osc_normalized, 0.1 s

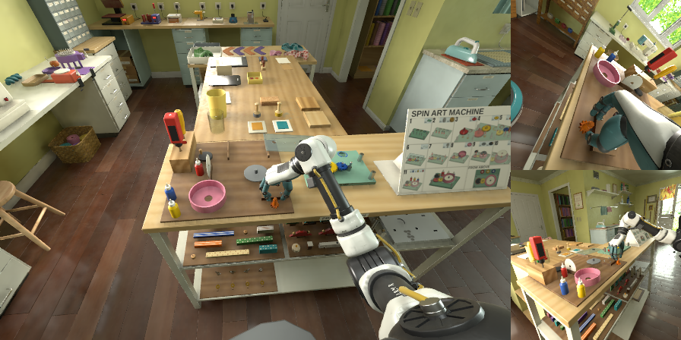R 481 -283 55, 0 0 -100, 50 87 0, 30, tips 15 24 124, 24 69 126, 6 69 125, -10 40 66, -21 40 59. Base. Head -23 42. Camera 75 -37 617, 67 -28 -69, -39 -92 0

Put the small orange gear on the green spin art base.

[-0.002, 0.006, -0.035, 0.000, 0.000, 0.000, 0.37, 0.000, 0.000, 0.000, 0.000, 0.000, 0.000, 0.000, 0.000, 0.000, 0.000, 0.000, 0.000, 0.000, 0.000, 0.000, 0.000, 0.000, 0.000, 0.000, 0.000]
